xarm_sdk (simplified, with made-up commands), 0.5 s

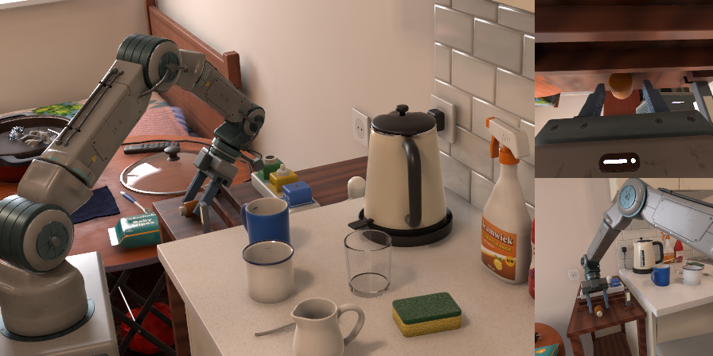R 383 371 8, -61 -13 -78, 21 -98 0, 57. Camera 166 -1399 814, 20 90 -39, 97 -24 -7
arm.set_servo_cartesian([383.4, 371.4, 8.2, -180.0, 38.7, 12.0])
arm.set_gripper_position(443)

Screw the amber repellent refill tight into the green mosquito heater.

arm.set_servo_cartesian([382.7, 370.8, 2.3, -179.8, 49.3, 12.1])
